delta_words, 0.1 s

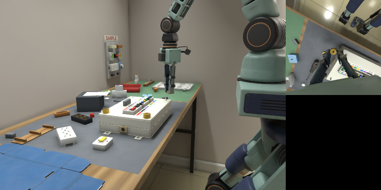R 120 205 970, 0 100 0, 35 0 -94, 23. Base. Camera 1093, 0 23 97, 100 2 0

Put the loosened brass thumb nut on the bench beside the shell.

R right 3 down 13 away 6 cw 26 close 11
